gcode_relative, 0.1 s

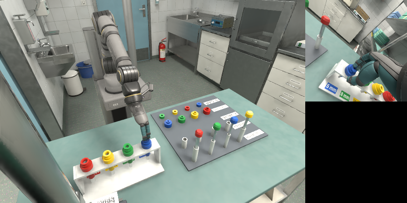R 570 -10 157, 3 5 -100, 99 -14 2, 31, tips 13 17 104, 17 61 106, 4 60 105. Base. Camera 972 -144 595, -75 32 -58, 41 91 -3

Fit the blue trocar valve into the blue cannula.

G91 G1 X0.0 Y0.0 Z0.0 A0.0 B0.0 C0.0 S33.7
